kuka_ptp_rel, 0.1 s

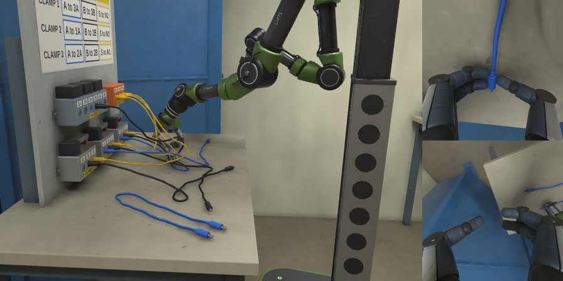R joints 6 -17 137 -36 -95 -102, 400 -311 222, 34 2 -94, -3 100 1, 26, tips 0 -22 130, 12 21 130, -12 21 131. L joints -24 20 59 -32 -48 -111, 615 5 1, 9 -18 -98, 91 42 0, 10, tips 0 14 129, 12 -14 130, -12 -13 131. Torso joints 770. Base. Camera 0 1348 405, 30 -92 -25, -95 -31 1

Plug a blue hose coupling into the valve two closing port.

R: GRIP(25.3)
L: PTP_REL {A1 0.01, A2 0.03, A3 -0.05, A4 0.01, A5 0.01, A6 -0.01}
L: GRIP(6.4)
L: SET_thumb({thumb_x 0.0, thumb_y -2.3, thumb_z -2.6})
L: SET_index({index_x 0.0, index_y 0.1, index_z -1.4})
L: SET_middle({middle_x 0.0, middle_y -0.6, middle_z -1.6})
